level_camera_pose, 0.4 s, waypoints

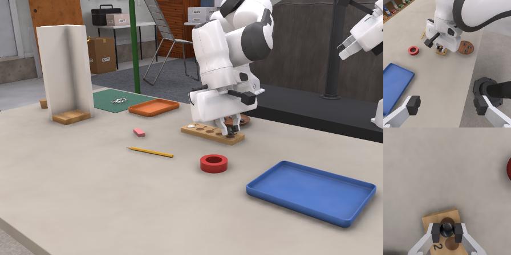R 95 330 949, 22 93 -28, -80 0 -60, 20. L 355 127 910, -71 66 23, 30 -1 95, 80. Camera 366, -1 32 95, 100 2 0
R524583487522593472420500440020 L589532478429566523530499595080

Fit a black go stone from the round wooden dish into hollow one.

R524584487522593471420500440035
